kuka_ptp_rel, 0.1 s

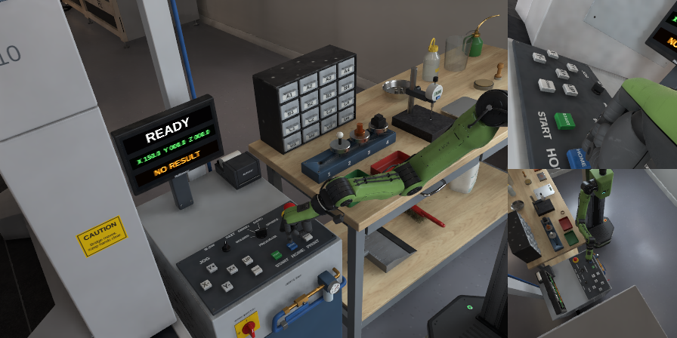R joints 24 29 90 -70 39, 621 -426 929, 24 -12 -96, 75 -61 26, 0, tips 21 45 80, 18 48 125, 6 44 74, -10 40 66. Torso joints 716. Camera 1161 380 1904, -40 -71 -58, -82 56 -12

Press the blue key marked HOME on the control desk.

PTP_REL {A1 -0.28, A2 -0.22, A3 -0.77, A4 1.07, A5 -0.23}
